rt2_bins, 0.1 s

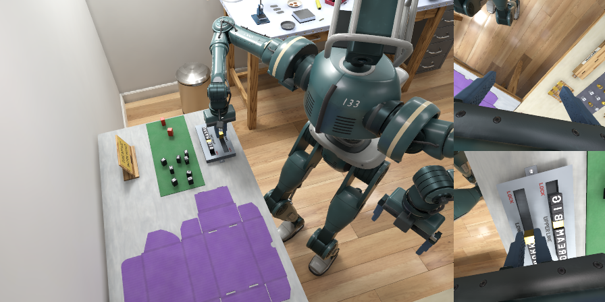R 286 -333 48, 0 0 -100, 91 -42 0, 17. L 292 356 240, 0 0 -100, 0 100 0, 110. Base. Camera 835 390 1031, -40 -50 -77, -75 66 -4

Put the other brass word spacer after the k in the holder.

0 127 127 127 128 128 128 234 128 128 128 128 128 128 0 128 128 128
